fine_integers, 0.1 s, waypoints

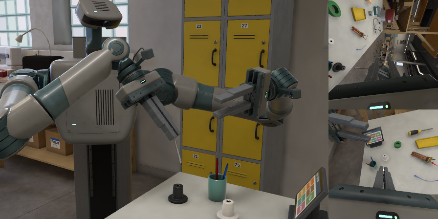R 460 257 192, 26 58 -77, 70 -66 -26, 5. L 486 370 266, 57 -81 -16, 26 -1 97, 30. Camera 1311 191 427, -98 5 -20, 5 100 1
45970,25658,19212,-24122,-9178,-6585,450,48586,36989,26636,15949,6964,2984,2973

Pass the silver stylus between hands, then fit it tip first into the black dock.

44712,26667,18577,-24856,-11408,-6690,0,48597,36986,26607,16057,6917,2960,2973
